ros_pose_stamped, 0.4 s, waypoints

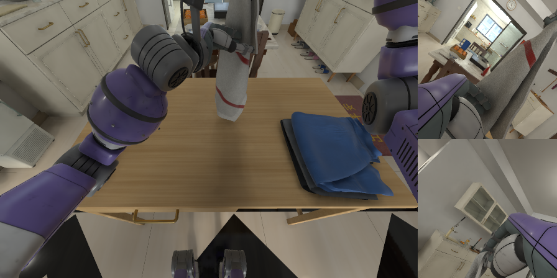R 616 -68 1245, 42 61 -67, 38 55 74, 0, tips 14 50 120, 21 59 126, 4 50 122, -12 50 122. L 571 -79 1066, 30 -92 -26, -95 -31 0, 52, tips 15 -13 124, 21 -80 126, 4 -81 125, -12 -81 122. Base. Head 0 54. Camera 182 0 1215, 58 0 -81, 0 -100 0
right_pose: {position: {x: 0.6155, y: -0.0683, z: 1.2446}, orientation: {x: 0.273, y: 0.872, z: 0.388, w: 0.121}}
right_gripper: {position: 0.0000}
right_thumb: {thumb_x: 0.0141, thumb_y: 0.0505, thumb_z: 0.1201}
right_index: {index_x: 0.0213, index_y: 0.0590, index_z: 0.1261}
right_middle: {middle_x: 0.0039, middle_y: 0.0500, middle_z: 0.1225}
right_ring: {ring_x: -0.0120, ring_y: 0.0503, ring_z: 0.1220}
left_pose: {position: {x: 0.5709, y: -0.0789, z: 1.0663}, orientation: {x: 0.643, y: -0.464, z: 0.494, w: 0.357}}
left_gripper: {position: 0.0524}
left_thumb: {thumb_x: 0.0150, thumb_y: -0.0131, thumb_z: 0.1243}
left_index: {index_x: 0.0209, index_y: -0.0805, index_z: 0.1255}
left_middle: {middle_x: 0.0043, middle_y: -0.0805, middle_z: 0.1250}
left_ring: {ring_x: -0.0121, ring_y: -0.0812, ring_z: 0.1216}
base: {forward: 0.0000, left: 0.0000, turn_left: 0.000}
head: {pan: 0.000, tilt: 0.951}

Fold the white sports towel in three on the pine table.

right_pose: {position: {x: 0.6154, y: -0.0683, z: 1.2447}, orientation: {x: 0.272, y: 0.872, z: 0.388, w: 0.121}}
right_thumb: {thumb_x: 0.0211, thumb_y: 0.0795, thumb_z: 0.1005}
right_index: {index_x: 0.0193, index_y: 0.0320, index_z: 0.1127}
right_middle: {middle_x: 0.0047, middle_y: 0.0432, middle_z: 0.1186}
right_ring: {ring_x: -0.0120, ring_y: 0.0502, ring_z: 0.1220}
left_gripper: {position: 0.0529}
left_thumb: {thumb_x: 0.0153, thumb_y: -0.0126, thumb_z: 0.1243}
left_middle: {middle_x: 0.0043, middle_y: -0.0805, middle_z: 0.1251}
left_ring: {ring_x: -0.0121, ring_y: -0.0810, ring_z: 0.1215}
base: {forward: 0.0000, left: -0.0001, turn_left: 0.000}
